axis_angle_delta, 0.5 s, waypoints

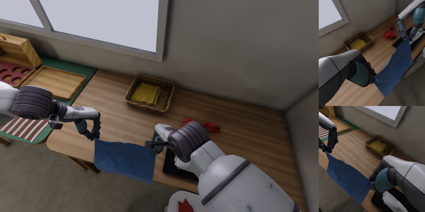R 643 -113 171, -33 10 -94, 84 47 -25, 0, tips 20 49 154, 30 63 155, 6 61 154. L 578 139 163, -24 -23 -94, -96 17 21, 0, tips 19 -49 154, 31 -64 155, 6 -59 154. Base. Camera 441 -191 777, 54 22 -81, 46 -89 7

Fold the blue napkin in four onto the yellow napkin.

right position: 4.9 1.4 -3.0; rotation: 0.23 -0.97 0.04 3.8; thumb: 0.2 1.8 -0.6; index: -0.1 -1.2 -0.5; middle: 0.1 -0.5 -0.3
left position: 4.0 1.0 -3.0; rotation: 0.23 -0.97 0.12 3.1; thumb: 0.3 -1.7 -0.6; index: -0.2 1.3 -0.5; middle: 0.0 0.3 -0.1
base: 0.0 0.0 0.0
